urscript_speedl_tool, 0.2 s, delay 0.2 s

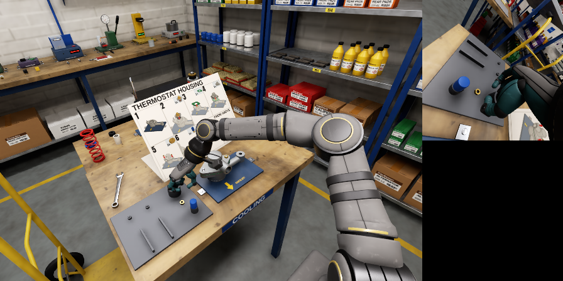R -119 530 467, 0 100 0, -93 0 -36, 12, tips 14 22 91, 14 56 92, 5 36 62. Base. Camera 583, -4 59 81, 100 6 0

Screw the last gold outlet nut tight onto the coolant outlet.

speedl(in_tool([0.002, 0.004, 0.011, 0.00, 0.00, 0.00]), a=5)
rq_move(217)
set_thumb([0.000, 0.000, 0.000])
set_index([0.000, 0.000, 0.000])
set_middle([0.000, 0.000, 0.000])
set_base([0.000, 0.000, 0.00])
